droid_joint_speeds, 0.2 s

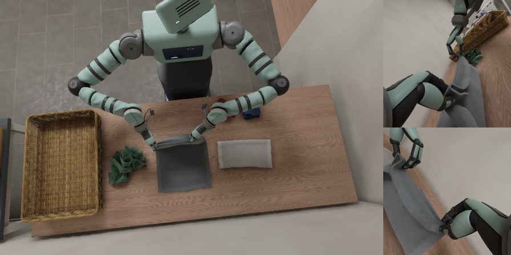R joints 54 74 -47 127 53 -61 74, 523 -187 153, 31 12 -94, 88 35 33, 3, tips 12 34 103, 16 49 105, 3 51 106. L joints 81 56 -71 117 60 -45 56, 505 7 153, 20 -25 -95, -58 75 -32, 2, tips 13 -34 103, 17 -49 105, 4 -49 105. Torso joints 213. Base. Camera 659 -4 1186, -20 1 -98, 10 99 -1

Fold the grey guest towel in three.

[0.01, -0.02, -0.13, 0.08, 0.23, -0.31, 0.14, 1.00, 0.000, 0.000, 0.000, 0.000, 0.000, 0.000, 0.000, 0.000, 0.000, 0.06, -0.08, -0.17, 0.05, 0.20, -0.22, 0.02, 1.00, 0.000, 0.000, 0.000, 0.000, 0.000, 0.000, 0.000, 0.000, 0.000, 0.000, 0.000, 0.000, 0.00]
